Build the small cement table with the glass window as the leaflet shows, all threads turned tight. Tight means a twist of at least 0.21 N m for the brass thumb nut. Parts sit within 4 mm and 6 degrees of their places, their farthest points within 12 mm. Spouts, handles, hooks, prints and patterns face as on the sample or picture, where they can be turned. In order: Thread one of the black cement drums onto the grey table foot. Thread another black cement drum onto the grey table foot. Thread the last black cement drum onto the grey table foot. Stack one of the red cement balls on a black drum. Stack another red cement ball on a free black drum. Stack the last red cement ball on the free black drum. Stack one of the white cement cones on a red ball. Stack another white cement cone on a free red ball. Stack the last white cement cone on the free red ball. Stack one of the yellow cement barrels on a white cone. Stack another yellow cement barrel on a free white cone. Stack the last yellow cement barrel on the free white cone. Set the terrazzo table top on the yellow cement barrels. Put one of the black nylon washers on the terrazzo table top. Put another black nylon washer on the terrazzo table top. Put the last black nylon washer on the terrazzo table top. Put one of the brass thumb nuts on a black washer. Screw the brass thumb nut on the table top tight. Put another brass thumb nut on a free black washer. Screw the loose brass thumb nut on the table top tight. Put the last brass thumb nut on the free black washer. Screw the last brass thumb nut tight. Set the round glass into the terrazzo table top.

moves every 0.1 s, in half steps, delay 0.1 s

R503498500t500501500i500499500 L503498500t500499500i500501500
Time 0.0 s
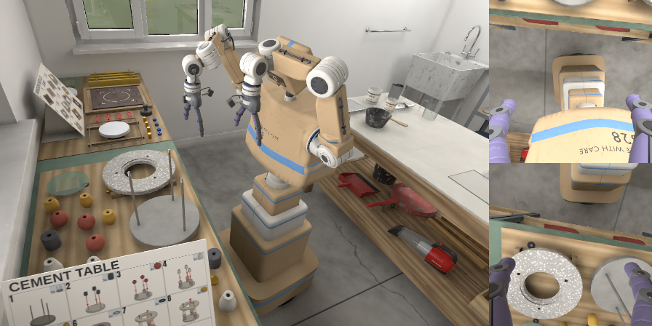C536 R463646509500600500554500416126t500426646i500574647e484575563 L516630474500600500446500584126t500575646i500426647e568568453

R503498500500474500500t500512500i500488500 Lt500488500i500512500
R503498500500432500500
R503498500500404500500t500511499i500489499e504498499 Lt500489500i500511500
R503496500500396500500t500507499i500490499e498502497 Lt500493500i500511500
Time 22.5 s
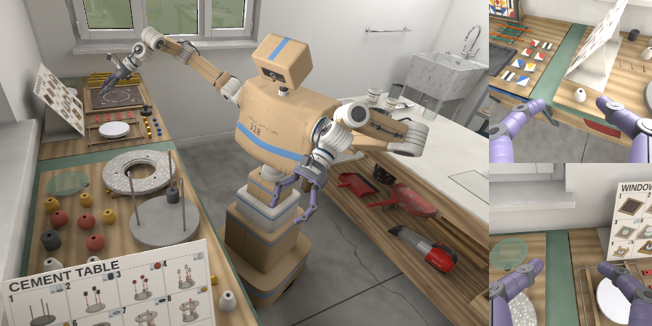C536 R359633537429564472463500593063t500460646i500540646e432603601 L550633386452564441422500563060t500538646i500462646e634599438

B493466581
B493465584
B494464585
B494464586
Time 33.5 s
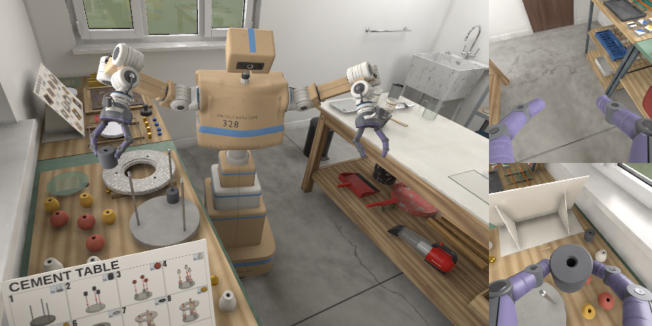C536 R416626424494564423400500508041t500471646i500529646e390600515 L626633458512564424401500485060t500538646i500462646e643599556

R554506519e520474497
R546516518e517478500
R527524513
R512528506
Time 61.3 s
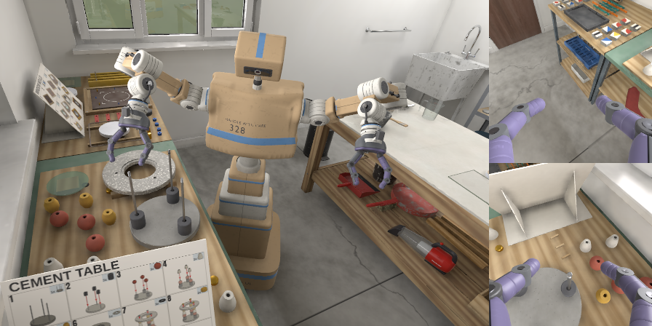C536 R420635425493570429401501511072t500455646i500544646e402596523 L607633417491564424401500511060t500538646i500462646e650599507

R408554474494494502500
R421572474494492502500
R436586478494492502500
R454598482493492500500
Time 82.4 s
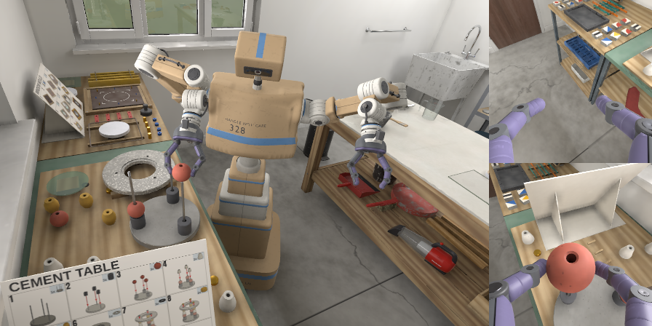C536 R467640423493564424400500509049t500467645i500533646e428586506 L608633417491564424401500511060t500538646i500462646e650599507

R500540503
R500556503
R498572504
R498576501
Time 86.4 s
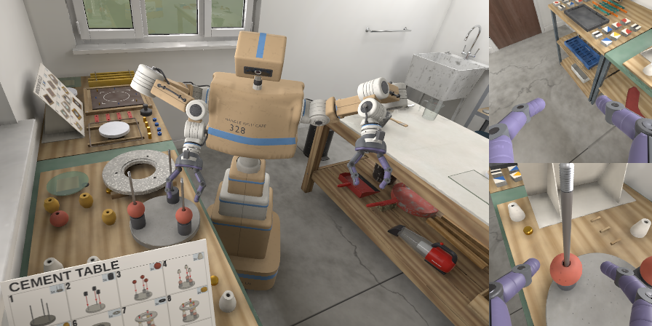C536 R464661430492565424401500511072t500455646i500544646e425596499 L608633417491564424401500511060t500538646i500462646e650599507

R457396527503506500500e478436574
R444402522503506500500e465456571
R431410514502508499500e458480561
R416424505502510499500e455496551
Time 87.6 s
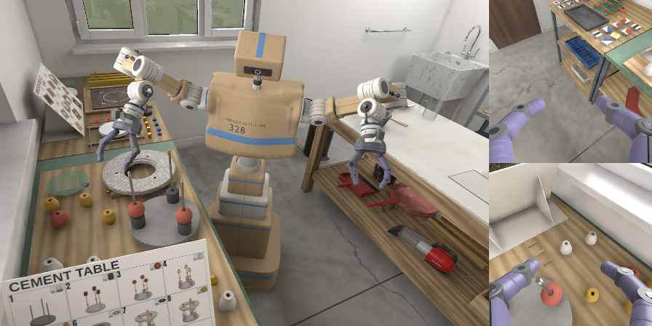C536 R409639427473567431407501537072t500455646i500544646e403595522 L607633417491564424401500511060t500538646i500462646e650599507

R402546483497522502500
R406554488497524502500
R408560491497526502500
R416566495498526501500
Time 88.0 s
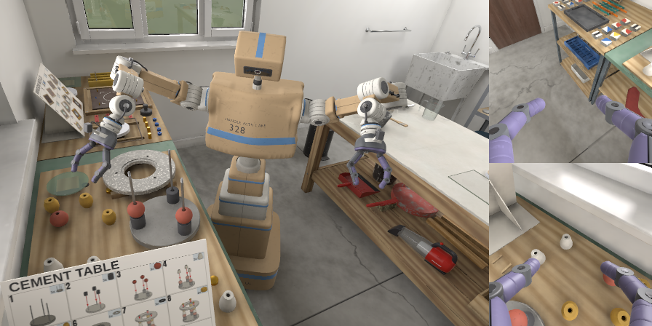C536 R388650423461566435415500552072t500455646i500544646e399603520 L607633417491564424401500511060t500538646i500462646e650599507

R422570498497528500500e488552477
R426576508497530502500e488556477
R429582515497530502500e493546478
R437584522498530501500e494548479
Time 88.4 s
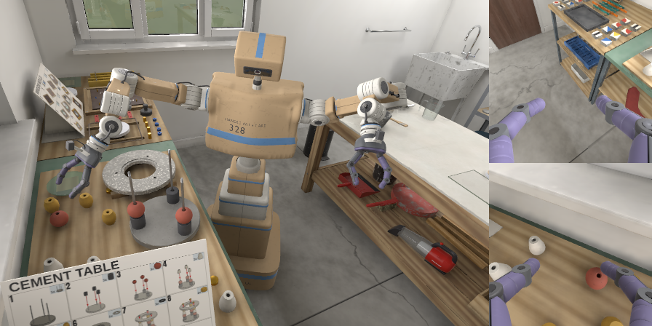C536 R370669425446565446429500571072t500455646i500544646e397612516 L607633417491564424401500511060t500538646i500462646e650599507

R444588529498532501500e496554478
R455584531498530501500
R467576527500524500500
R480558520500516500500
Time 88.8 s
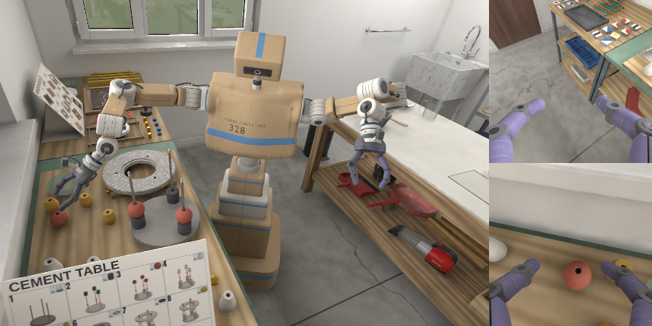C536 R361687431437565458445500583072t500455646i500544646e396622512 L607633417491564424401500511060t500538646i500462646e650599507

R492534509500508500500
R496516505
hold
hold
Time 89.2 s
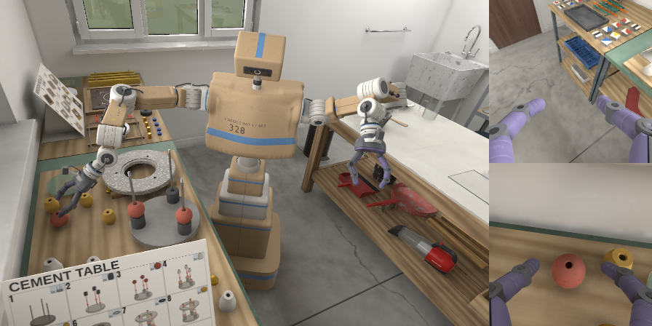C536 R360690431436565459446500584072t500455646i500544646e397625511 L607633417491564424401500511060t500538646i500462646e650599507

R501496502
R501498502
R502506499
R500516497
R496528495
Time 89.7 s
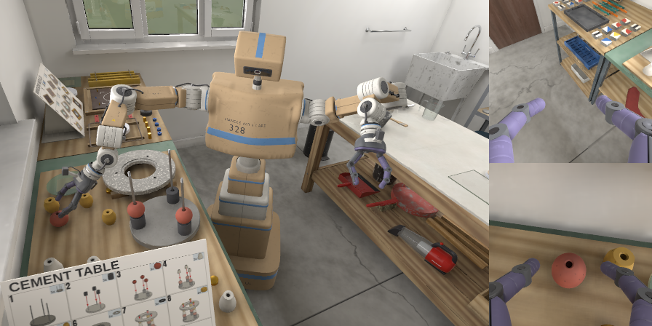C536 R360692430436565459446500584072t500455646i500544646e397626510 L607633417491564424401500511060t500538646i500462646e650599507

R494536495
R494538495
R492536496
R492528496
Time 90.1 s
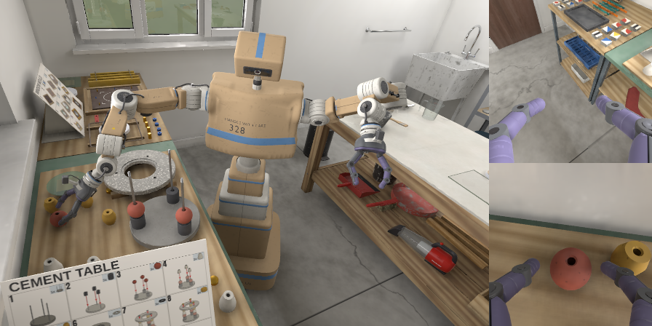C536 R358702429436565459447500585072t500455646i500544646e398630507 L607633417491564424401500511060t500538646i500462646e650599507

R493520498
R498508501
hold
hold
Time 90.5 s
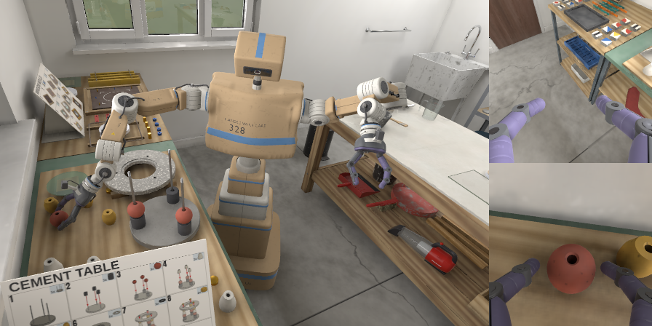C536 R357704428436565459446500584072t500455646i500544646e399632507 L607633417491564424401500511060t500538646i500462646e650599507

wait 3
R501496502
hold
hold
Rt500505500i500495500
hold
Rt500505500i500495500
Rt500505500i500495500
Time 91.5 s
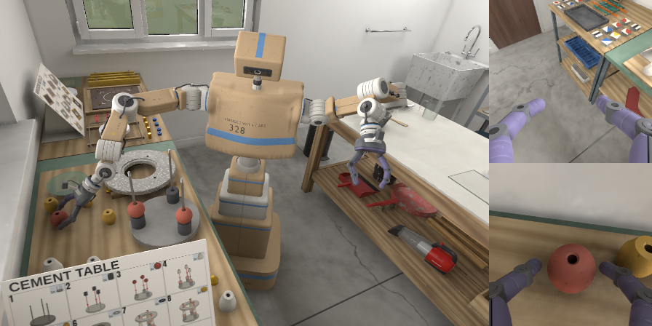C536 R357704428436565459446500584065t500459646i500540646e399632507 L607633417491564424401500511060t500538646i500462646e650599507

Rt500505500i500495500
Rt500505500i500495500
Rt500505500i500495500
Rt500505500i500501500
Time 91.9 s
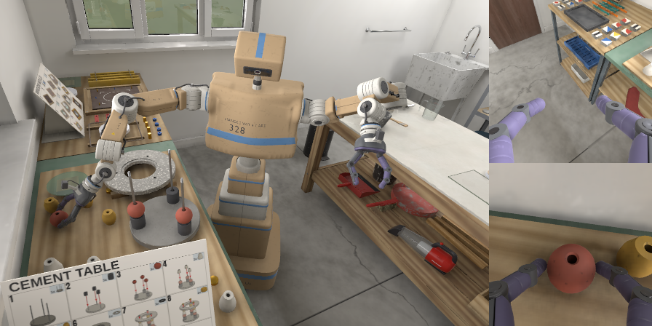C536 R357704428436565459446500584054t500465646i500536647e399632507 L607633417491564424401500511060t500538646i500462646e650599507

Rt500505499i500493499
Rt500513497i500480496
R502496503t500520494i500467490
Rt500521493i500466489
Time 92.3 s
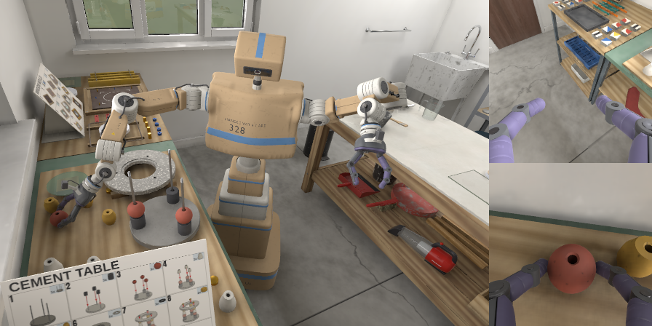C536 R357704428436565459446500584050t500468646i500534646e399632507 L607633417491564424401500511060t500538646i500462646e650599507

Rt500523493i500465488
R501496502
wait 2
R505484504500496500500
R512470506500492500500e485494516
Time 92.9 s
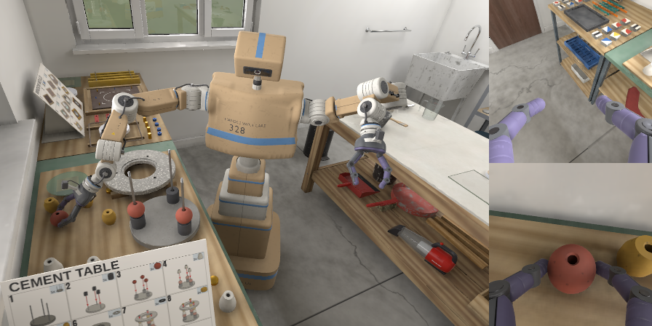C536 R357704428436565459446500584050t500468646i500534646e398631507 L607633417491564424401500511060t500538646i500462646e650599507

R528448511498484501500
R548430514498476501500
R565420517500470500500
R573418518500468500500
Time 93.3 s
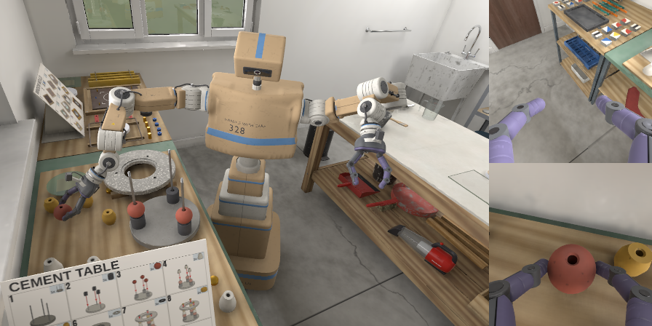C536 R365693430442564450435500576050t500468646i500534646e392626517 L607633417491564424401500511060t500538646i500462646e650599507

R579418519500466500500
R582420519502466499500
R585422517502468499500
R585424517500468500500
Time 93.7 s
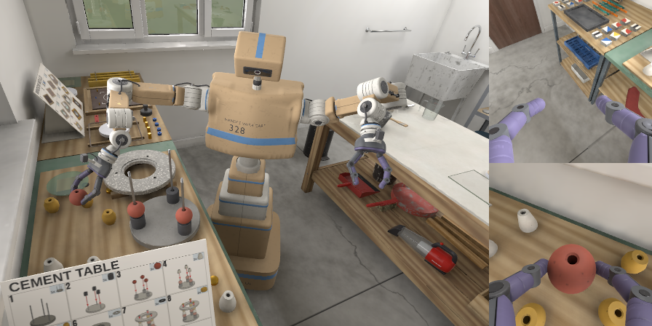C536 R382676434456564437419500558050t500468646i500534646e389621526 L607633417491564424401500511060t500538646i500462646e650599507

R585426517500468500500e504464515
R589426516500468500500
R592428516500470500500
R592434516502470499500
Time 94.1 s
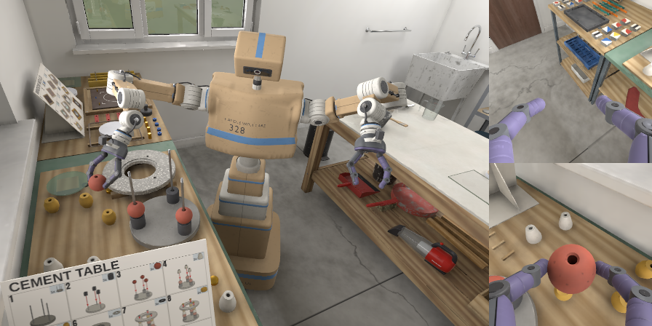C536 R400662437471564429408500538050t500468646i500534646e390615530 L607633417491564424401500511060t500538646i500462646e650599507

R595434517502468499500e516460498
R596438516502470499500e518456497
R599440516500470500500e523458490
R601444515500470500500e523460490
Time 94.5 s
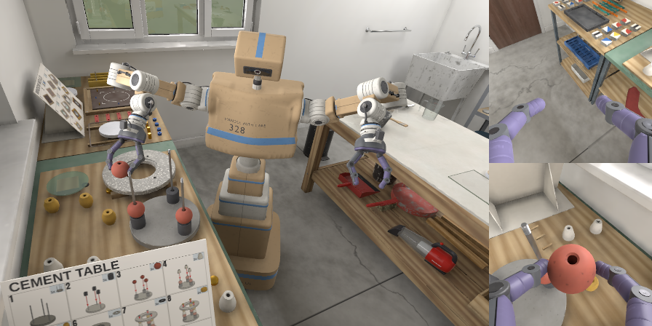C536 R420649439487564424402500518050t500468646i500534646e393607529 L607633417491564424401500511060t500538646i500462646e650599507

R602446514500470500500
R602450514502470499500
R605454514502470499500
R604458515500472500500
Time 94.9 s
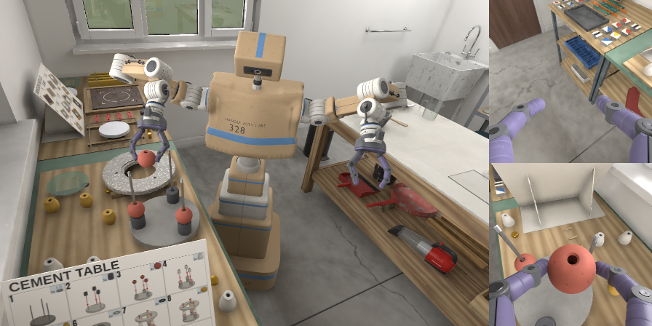C536 R441639442503564424400500496050t500468646i500534646e399598526 L607633417491564424401500511060t500538646i500462646e650599507

R608462514500472500500
R608466514500474500500e540462477
R608470512500474497500e545464477
R607474513499476498500
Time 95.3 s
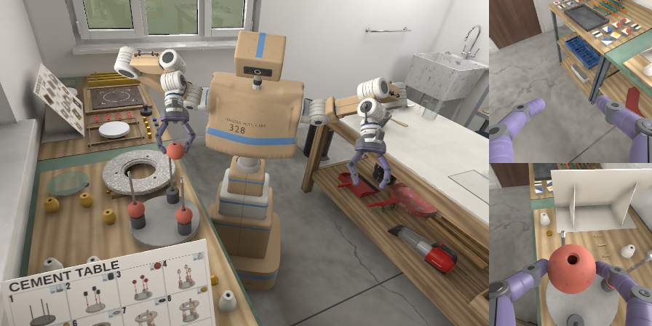C536 R467631445519565426403500475050t500468646i500534646e407590522 L607633417491564424401500511060t500538646i500462646e650599507

R607480513500476500500
R610484513500478500500
R608488512499480498500
R608492512499482498500e565478469
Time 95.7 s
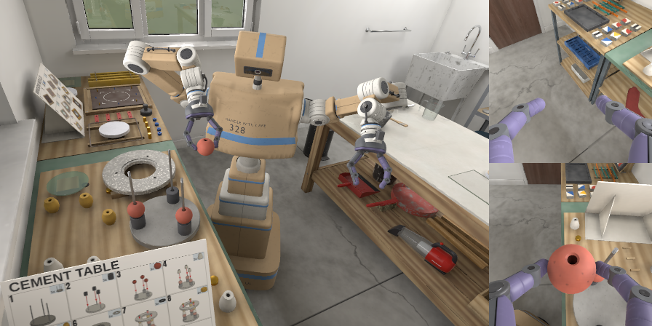C536 R488628447529565429408499461050t500468646i500534646e420584515 L607633417491564424401500511060t500538646i500462646e650599507

R608496512499482498500e570480470
R608498512500484500500e575484470
R601500512500488500500e576490471
R587500510499490498500e568494477
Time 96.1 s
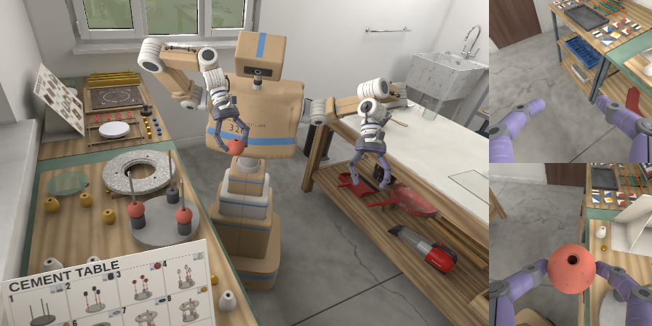C536 R512629449537565434413499451050t500468646i500534646e436580509 L608633417491564424401500511060t500538646i500462646e650599507

R563500508e549496486
R538500507499496498500
R514498505
R502496503
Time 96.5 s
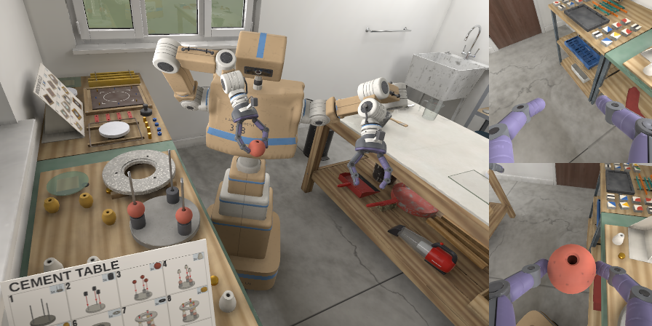C536 R524629450540565435415499447050t500468646i500534646e444579507 L608633417491564424401500511060t500538646i500462646e650599507

hold
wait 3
R495498504
hold
R495496504
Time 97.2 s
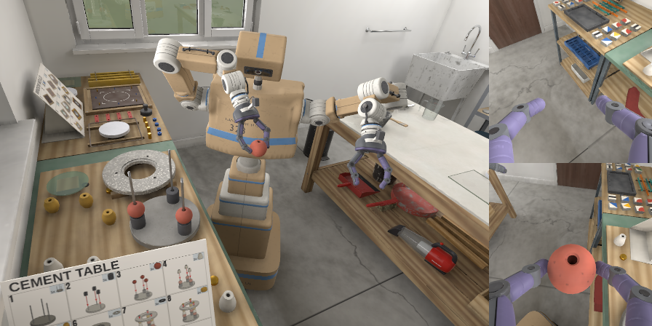C536 R524629450540564435415500447050t500468646i500534646e443580507 L608633417491564424401500511060t500538646i500462646e650599507

R497496502
hold
hold
B500500498
B501502492
